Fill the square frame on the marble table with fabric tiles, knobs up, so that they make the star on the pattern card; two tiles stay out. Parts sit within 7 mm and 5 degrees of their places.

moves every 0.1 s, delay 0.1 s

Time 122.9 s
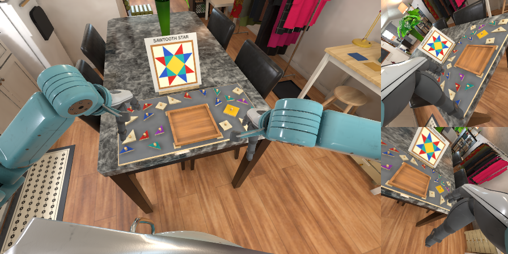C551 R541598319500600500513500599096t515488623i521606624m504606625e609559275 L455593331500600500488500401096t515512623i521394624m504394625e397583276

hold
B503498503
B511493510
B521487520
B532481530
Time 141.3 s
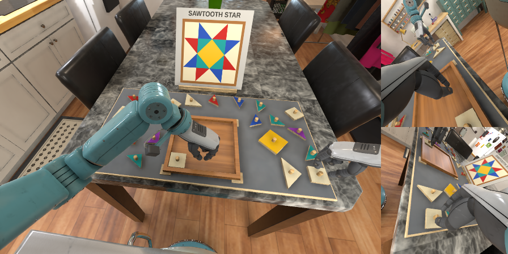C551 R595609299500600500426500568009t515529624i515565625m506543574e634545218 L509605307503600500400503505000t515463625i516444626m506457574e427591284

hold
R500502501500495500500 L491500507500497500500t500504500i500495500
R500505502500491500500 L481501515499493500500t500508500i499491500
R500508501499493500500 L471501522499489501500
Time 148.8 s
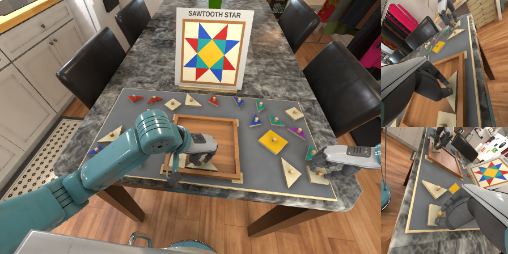C551 R595614300500600499421500561010t515529625i515565625m506544574e633554220 L509612307503600501411503455000t515464624i516443625m507455562e426598275

Rt500500499
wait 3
R499500500t500504500i500495500 Lt500494498i501506498
Lt500501500i500501500
R499500500i501495500 Li500499500
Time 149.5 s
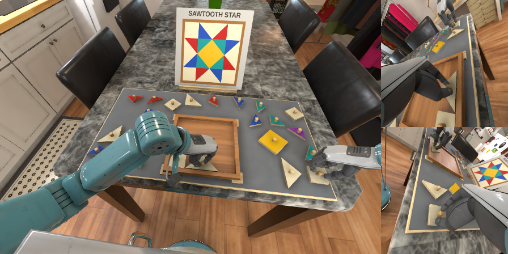C551 R594614300500600499421500561007t515531624i515563626m506544574e633554220 L509612307502600501411503455001t515464624i516442625m507455562e426598275

Rt500503501i501494500 Lt500502500i500499500
Rt500503500 Lt500502500i500498500
R500498500t500504500 Lt500503500i499498500
R500490500t500503499i500496499 L500495500t500505500i499496499
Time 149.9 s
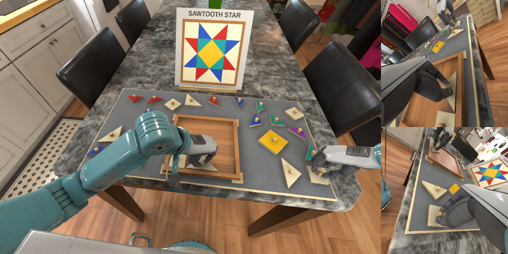C551 R594614300500600499421500561002t515533625i516558626m506544574e633554220 L509612307502600501411503455003t515466624i516440625m507455562e426598274

R499482500t501508498i501491497m500500498 L500489501i500497499
R496479501t501512496i502487495m500500497 L499485505500498500500i500498500m500501503
R490480501i502487495m500500497 L499486512499496500500i500499501m500501504
R480487503500499500500t501514495i502486495m500500497 L498491523499493500500i500499501m500503506
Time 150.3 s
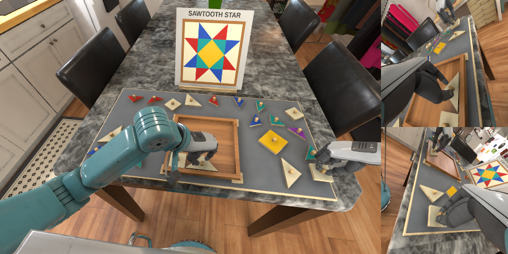C551 R593607300500600499421500561000t515534624i516556625m506544572e634550220 L508608308502600501412502453009t515471624i515436625m507456564e427596278

R470494504m500500497 L497495533500490500500m500500507
R461497505501499501500m500500497 L495497541500487501500m499499505
R456497505t502513496m500500497 L495498546500485501500m500500503
R454498505 L495498549500484500500t500500501m500500502
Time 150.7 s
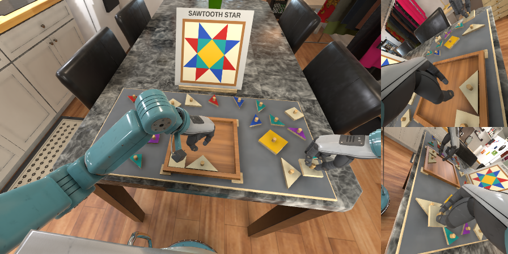C551 R579604302499600500420499560000t515535624i516556626m506544569e630560226 L507606323501600500420501440009t515471624i516436626m506456571e431593283

R454499506500499501500m500500497 L495499549500484500500m500500502
R454500506 L495499549500485500500m500500502
R455500506501499501500m500500497 L495500549500485500500m500500502e508484518
R455500505 L495501549501484500500e506480520
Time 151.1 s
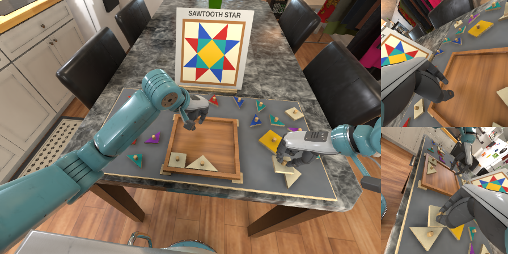C551 R560604304499600500419499559000t515535624i516556626m506544566e623572238 L505605343501600499435500424009t515471625i516436626m507457573e435588290

R454501505501499500500 L494501549501484501500e505477522
R454502506m500501498 L495502549501484501500e510477520
R455502506500499501500 L495502549500484500500
R460502505500499501500 L495502544501486500500
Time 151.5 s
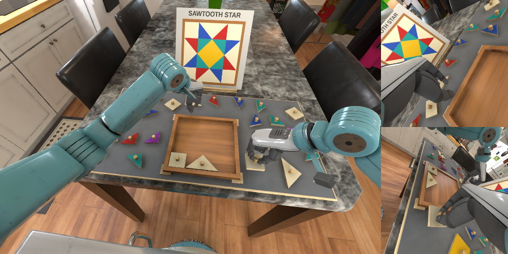C551 R541604306499600501419498558001t515535624i516556626m506545563e611582250 L502606364500600499455499411009t515471625i516436626m507457574e440578298

R466502504501499501500 L496503537501488500500
R475502502 L498506526501492500500
R485502501 L499509517501495500500
R493501501 L499507508
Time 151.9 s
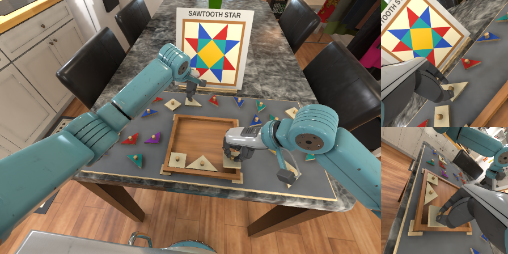C551 R528605308498600501418497557001t515535624i516556626m506545563e603585256 L501608377500600499469499405009t515471625i516436626m507457574e446573301

L500503502501499500500
hold
L500500500
hold
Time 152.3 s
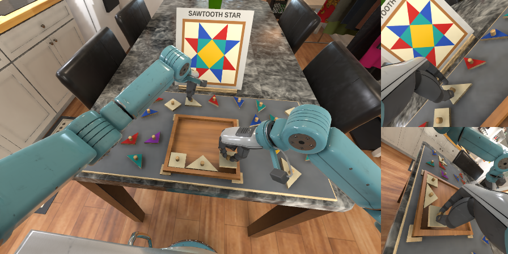C551 R527605308498600502418497557001t515535624i516556626m506545563e602586256 L501609379500600500470500405009t515471625i516436626m507457574e446573301

R500504499 L500502500
R500510499500501501500 L499506500
R500514499500502501500 L499509500
R500514500 L499509500
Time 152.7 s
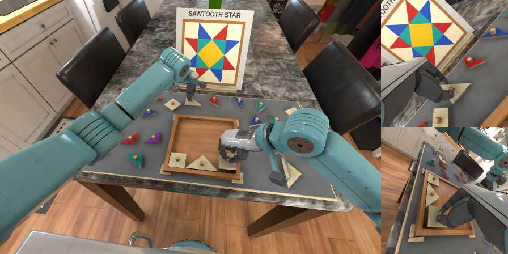C551 R527609308497600502419496558001t515535624i516556626m506545563e603587254 L500611379500600500470500405009t515471625i516436626m507457574e446574301

R500512499 L500508500
R500508496 L500506500
R501505495 L500504500
hold
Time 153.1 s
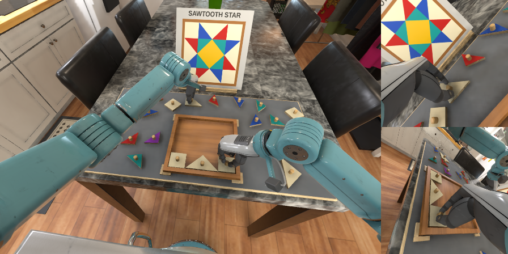C551 R527612307497600502419496559001t515535624i516556626m506545563e603588252 L500614379500600500470500405009t515471625i516436626m507457574e447574300

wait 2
Rt501507498i501493498 Lt500494500i500505500
Rt499500500i500499500
Rt500499500i500501500 Lt500493500i500506500
Rt500498500i500501500 Lt500497499i500503499
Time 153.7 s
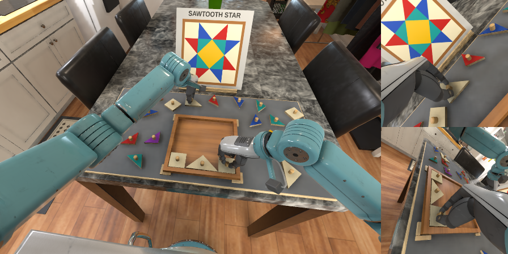C551 R527612306497600502419496559002t515534624i516557626m506545563e603588252 L500614379500600500470500405004t515467625i515439626m507457574e447574300

Rt501498500i500502500 Lt501493498i501506498m500500499
Rt501497500i500502500 Lt502489496i502510496m500500497
Rt500493500i499508499m500499504 Lt502487496i502511496
Rt500492500i499506499 Lt501491497i501508497m500500497
